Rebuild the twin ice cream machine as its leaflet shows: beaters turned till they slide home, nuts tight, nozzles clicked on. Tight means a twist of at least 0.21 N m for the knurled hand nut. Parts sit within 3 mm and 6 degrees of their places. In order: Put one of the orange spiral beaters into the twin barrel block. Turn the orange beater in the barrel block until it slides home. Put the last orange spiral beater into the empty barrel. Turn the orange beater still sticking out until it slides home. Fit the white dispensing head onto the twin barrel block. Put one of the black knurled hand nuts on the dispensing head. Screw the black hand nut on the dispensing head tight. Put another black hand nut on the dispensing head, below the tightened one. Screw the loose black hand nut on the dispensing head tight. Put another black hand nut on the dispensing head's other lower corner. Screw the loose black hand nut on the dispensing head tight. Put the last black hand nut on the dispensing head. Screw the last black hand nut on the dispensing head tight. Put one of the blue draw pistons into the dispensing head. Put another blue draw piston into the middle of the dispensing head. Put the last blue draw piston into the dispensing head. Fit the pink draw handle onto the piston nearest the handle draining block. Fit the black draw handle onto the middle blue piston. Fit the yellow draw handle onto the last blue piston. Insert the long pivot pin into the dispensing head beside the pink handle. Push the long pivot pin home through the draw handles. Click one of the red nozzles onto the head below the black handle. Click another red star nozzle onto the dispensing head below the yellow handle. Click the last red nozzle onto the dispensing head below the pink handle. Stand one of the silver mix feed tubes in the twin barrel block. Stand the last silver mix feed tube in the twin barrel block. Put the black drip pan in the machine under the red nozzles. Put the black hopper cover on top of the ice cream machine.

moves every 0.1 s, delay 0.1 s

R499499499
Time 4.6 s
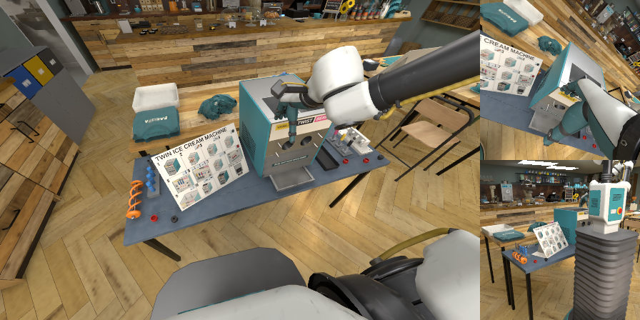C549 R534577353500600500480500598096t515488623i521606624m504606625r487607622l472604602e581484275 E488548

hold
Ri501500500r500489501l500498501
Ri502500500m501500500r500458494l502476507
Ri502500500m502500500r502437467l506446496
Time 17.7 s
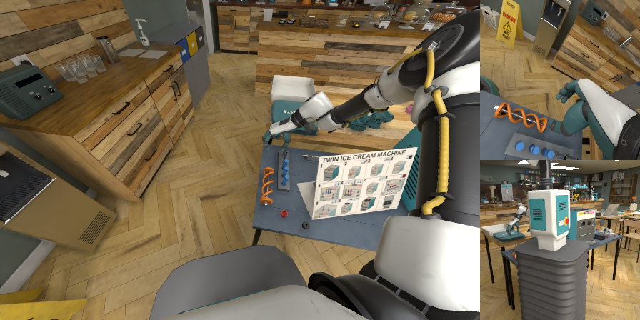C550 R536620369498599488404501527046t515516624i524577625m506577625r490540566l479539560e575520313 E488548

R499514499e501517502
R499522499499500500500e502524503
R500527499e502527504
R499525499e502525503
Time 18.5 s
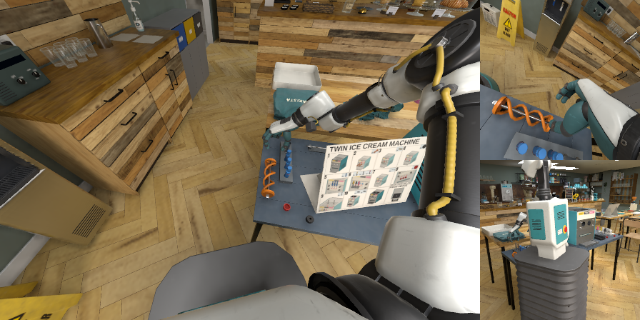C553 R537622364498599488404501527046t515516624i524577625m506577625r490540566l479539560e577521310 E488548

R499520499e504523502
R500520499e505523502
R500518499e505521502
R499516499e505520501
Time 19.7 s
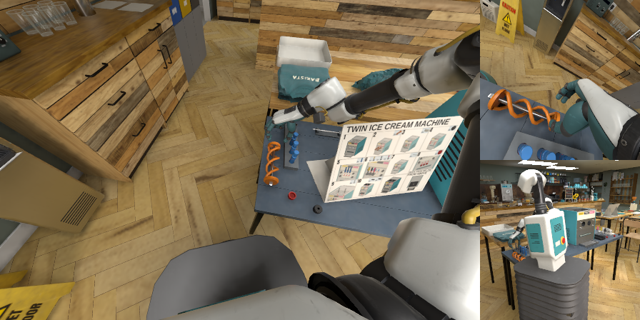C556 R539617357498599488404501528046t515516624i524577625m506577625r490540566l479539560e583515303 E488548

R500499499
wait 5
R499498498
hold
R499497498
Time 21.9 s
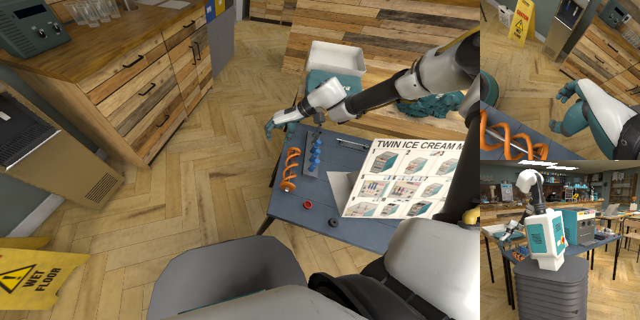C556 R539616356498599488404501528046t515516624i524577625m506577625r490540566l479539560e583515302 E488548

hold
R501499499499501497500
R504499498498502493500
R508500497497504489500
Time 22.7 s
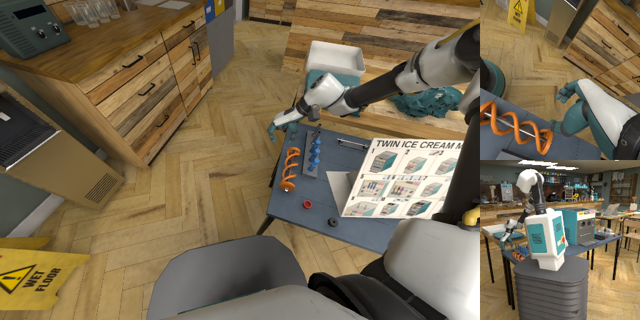C556 R544618355518597482409523534046t515516624i524577625m506577625r490540566l479539560e580513303 E488548

R511501497496506484500
R510501497497505487500
R508501496498503491500
R505500497499502495500
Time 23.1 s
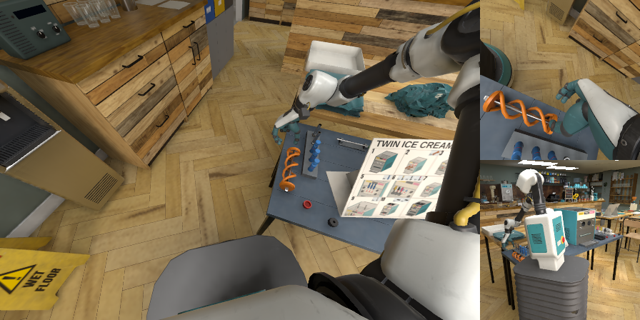C556 R549619354534591476418541539046t515516624i524577625m506577625r490540566l479539560e576512305 E488548

hold
hold
hold
hold
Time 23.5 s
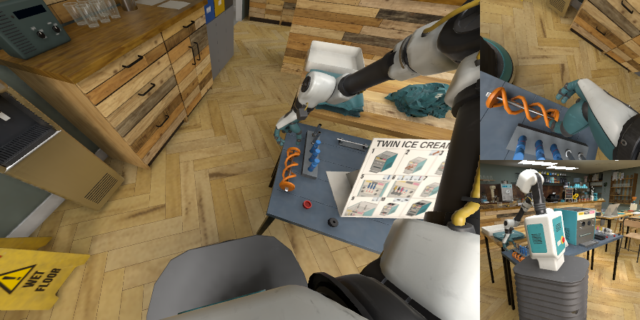C556 R550619354537589475419544539046t515516624i524577625m506577625r490540566l479539560e575512305 E488548

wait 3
R500504498
R502510497499499499500
R505519494
R508523493499500498500
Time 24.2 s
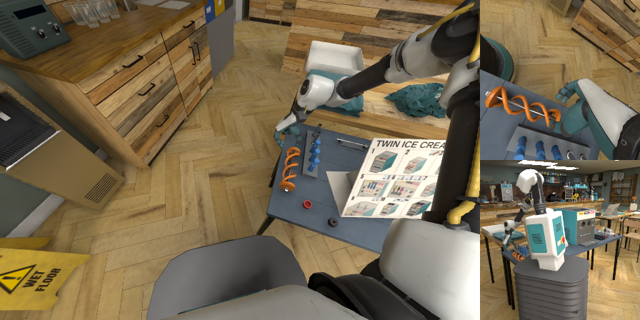C556 R551623353538589474419545538046t515516624i524577625m506577625r490540566l479539560e575514306 E488548

R509524492
R508519494500500499500
R506515494
R506513494
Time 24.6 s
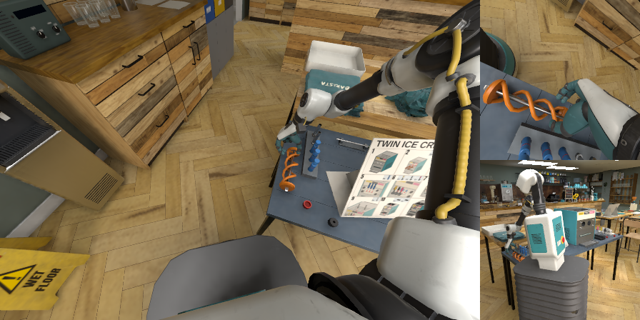C556 R555632351539588473420547538046t515516624i524577625m506577625r490540566l479539560e576519308 E488548

R505513494
R505512495
R504510495
R504506497
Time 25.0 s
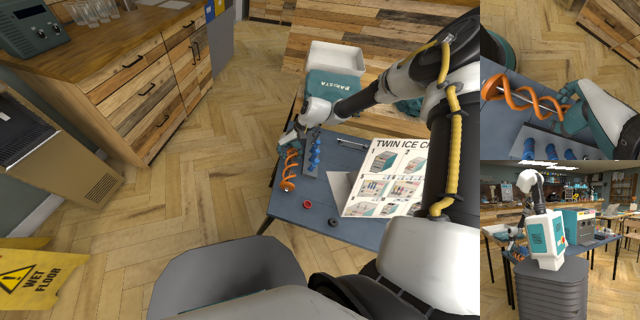C556 R557638349539588473420547538046t515516624i524577625m506577625r490540566l479539560e578523308 E488548

R502503497
hold
hold
hold
hold
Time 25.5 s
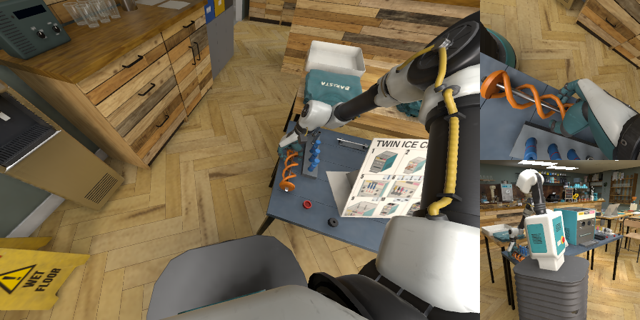C556 R558639349539588473420547538046t515516624i524577625m506577625r490540566l479539560e578523308 E488548

hold
R499497500
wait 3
Rt500505500i500495500m500495500
hold
Rt500505500i500495500m500495500
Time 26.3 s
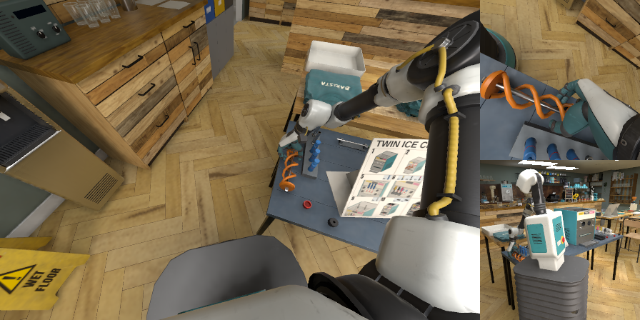C556 R558639349539588473420547538041t515518624i524575625m506575625r490540566l479539560e578523309 E488548

Rt500504500i500496500m500495500
Rt500504500i500496500m500495500
Rt500504500i500496500m500495500
Rt500504500i500496500m500495500
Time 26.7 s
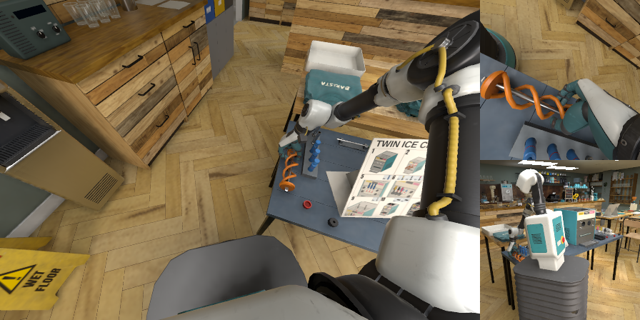C556 R558639349539588473420547538031t515523624i524569625m506569625r490540566l479539560e578523309 E488548

Rt500504500i500496500m500495500
Rt500504500i500496500m500495500
Rt500504500i500496500m500495500
Rt500504500i500496500m500495500
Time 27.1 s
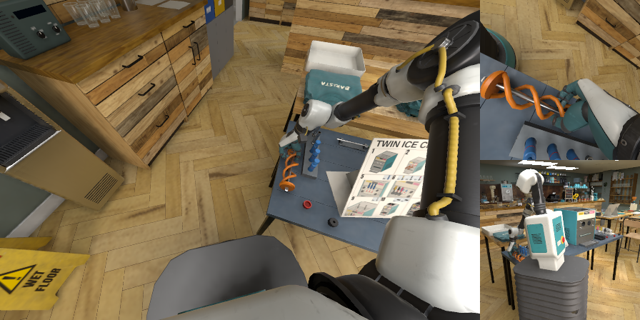C556 R558639349539588473420547538020t515528624i524564625m506563625r490540566l479539560e578523309 E488548

Rt500504500i500495500m500495500
Rt500504500i500495500m500495500
Rt500505500i500495500m500495500
Rt500501500i500499500m500499500
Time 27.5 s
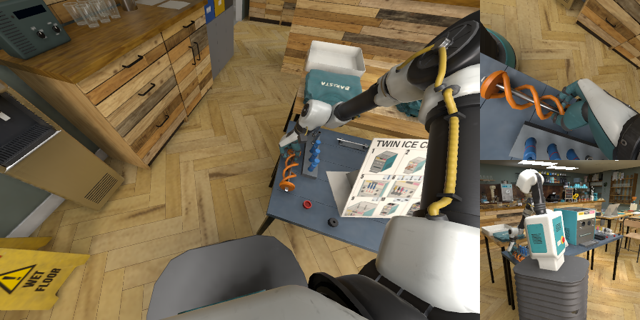C556 R558639349539588473420547538011t516532625i524559626m506557626r490540566l479539560e578523309 E488548

Rt501512496i499495498m499494497r500500499l500500499
Rt502524491i498490496m499489494r500500497l501500497
Rt503531486i497486494m499485491
Rt502528488r500500497l501501497
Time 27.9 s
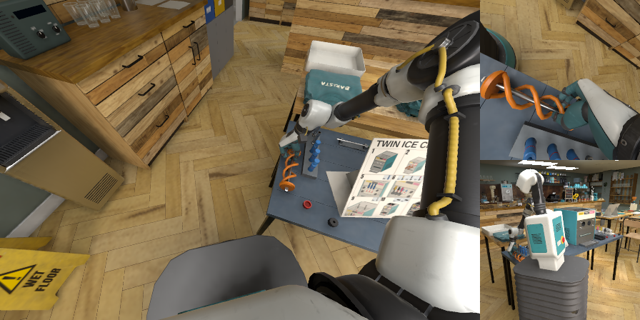C556 R558639349539588473420547538007t516535624i523556624m506557625r490540564l479539557e578523309 E488548

Rt502528487m499484491r500500497l501500497
Rr500500497l500500498
Rt502528488r500500497l500500498
hold
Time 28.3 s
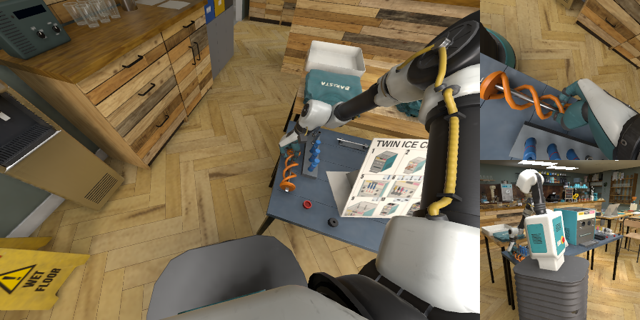C556 R558639349539588474420547538006t517535623i523556624m510557625r491540560l479539554e578523308 E488548

Ri498489496m495483491r500501497l500501498
R499495498
R499490499
R499483499t502527488r499501498l500501499
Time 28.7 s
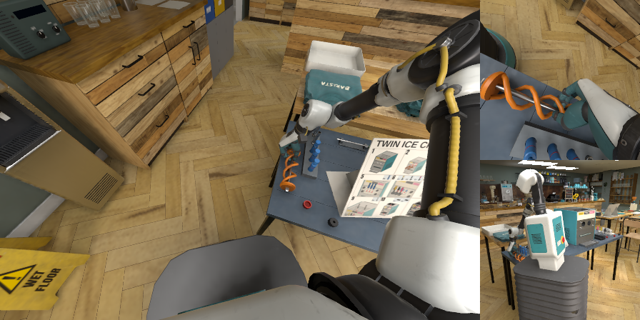C556 R558638349539588473420547538006t516536623i522556624m506557625r491541558l479540552e578522308 E488548

R499477499
R499472499
R499471499r500502499l500501499
R499471499
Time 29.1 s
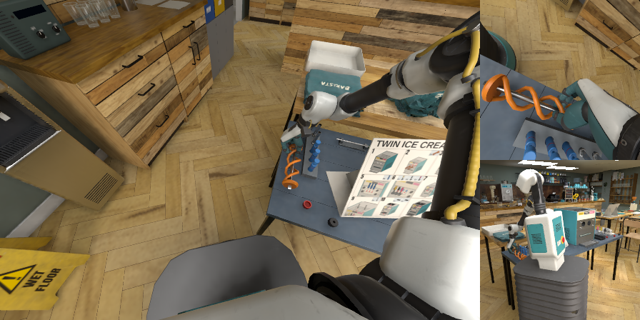C556 R557628349539588474420546538006t516536623i522556624m506557625r490542556l478542551e580517305 E488548

R499471499
R499470499
R499471498
R494470495501495504500
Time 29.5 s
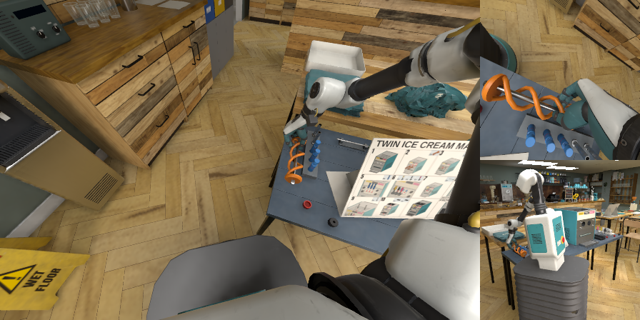C556 R557618349539588474420546538006t516536623i522556624m506557625r490543556l478542551e582511300 E488548

R487469489504489510500
R480467483508483515500
R476468479510480518500
R474469478511479519500t501527488i499489496
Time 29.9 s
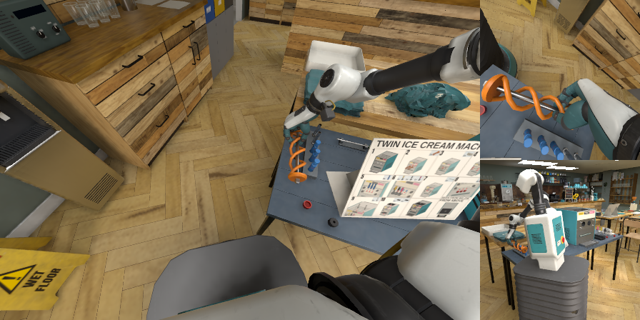C556 R550606344526596490407528524006t516536623i522556624m506557625r490543556l478542551e592507290 E488548

R473470477512478519500
R473470478513479519500
R473471477513479519500
R473471477514479519500
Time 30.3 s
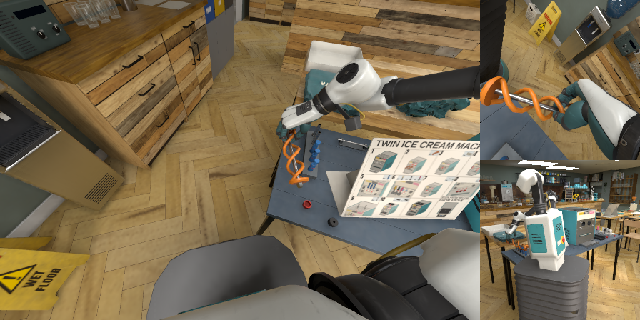C556 R539595337500599512400500497006t515535623i523555624m506557625r490543556l478542551e605511279 E488548

R473471476515480519500
R473471476516480519500i499491496m499482490
R474471475516480518500
R474472475517481518500
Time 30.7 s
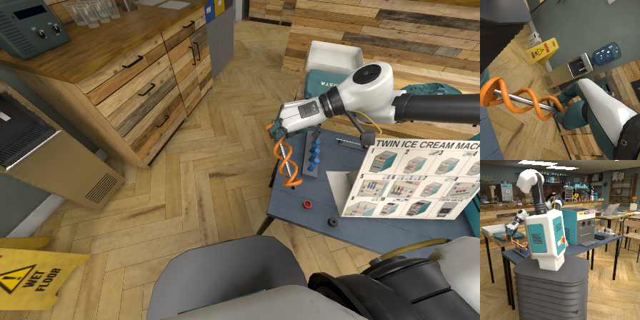C556 R527584328469590530408479468005t515535623i523554624m509557625r490543556l478542551e614522270 E488548

R475472474517482519500i498493497m496481489
R476471473518483519500
R477471473519484518500
R479472473519485518500
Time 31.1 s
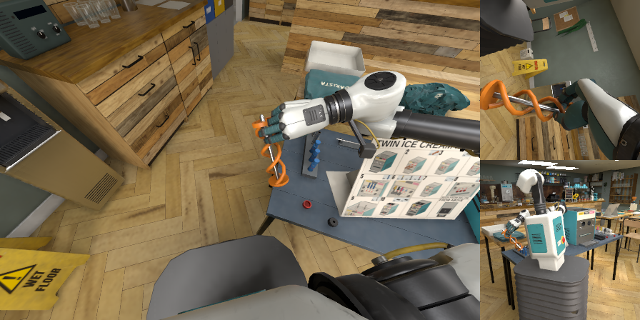C556 R516572318440570540425470441006t514535623i522554624m504558626r490543556l478542551e620535265 E488548

R481474474518486518500
R486480480512492519500
R492488490504500522500
R498495500496506525500
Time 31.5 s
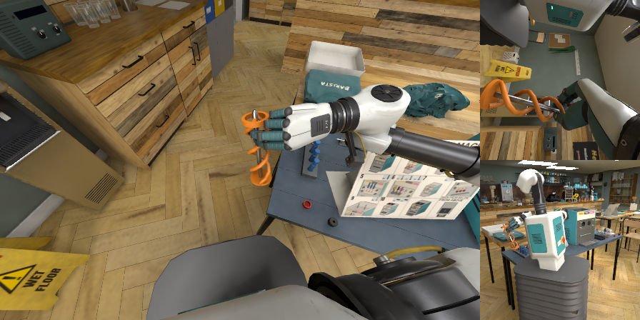C556 R511563311420543542442463428006t514535623i522554624m503558626r490543556l478542551e622554261 E488548

R502501506491510526500
R504504509488511525500e486570472
R506507510488512524500e485554469
R508509510488512522500e478554466
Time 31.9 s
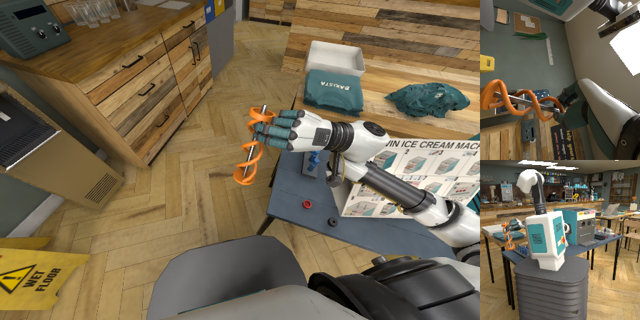C556 R512564314416520550450435443005t513535623i522554624m503558626r490543556l478542551e617582250 E488548

R510512510488513523500e465566460
R510514510487514523500
R510516509487514520500
R509514507489512516500
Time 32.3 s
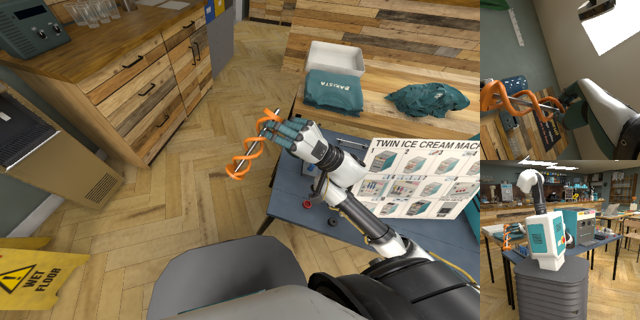C556 R518569319423505563465414464005t513535623i522554624m503558626r490543556l478542551e602606234 E488548

R507511504492509512500
R505507502495506508500
R502503501497503504500
R499500500499501502500
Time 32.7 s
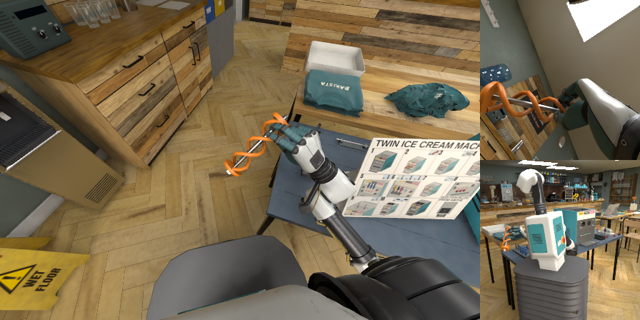C556 R521573321429502570473407475005t512535623i522554624m503558626r490543556l478542551e594612226 E488548

hold
hold
Rt505528488i500495498
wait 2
R498498500
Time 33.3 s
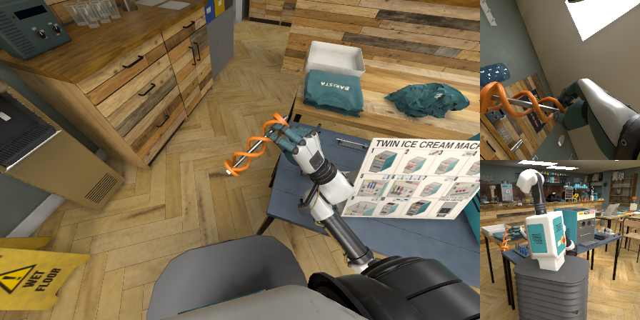C556 R521573321429501570473407475006t513535623i523554624m503558626r490543556l478542551e593613226 E488548

hold
hold
R499498501500500501500t506528488m501480488
R506495508502505504500
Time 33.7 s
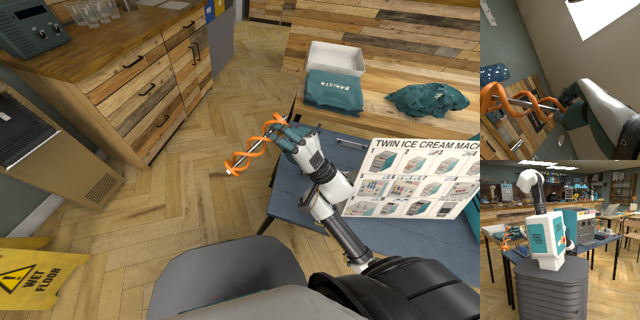C556 R521573321429501570473407475005t513535623i523553624m505558626r490543556l478542551e593613226 E488548

R515491516504510508500
R526487527505517513500
R533484535506523517500
R536483539506526519500
